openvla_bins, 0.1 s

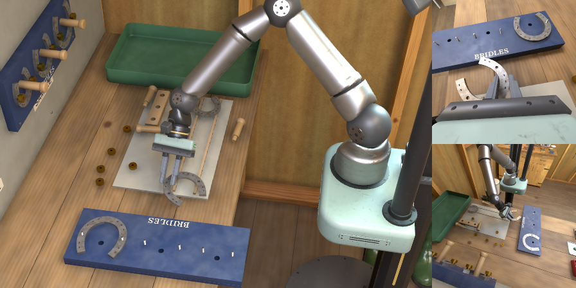R -132 99 1779, -19 98 3, -96 -19 21, 20. Base. Camera 1373, 0 -72 -69

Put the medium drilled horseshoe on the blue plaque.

125 137 118 128 138 138 0 128 128 128
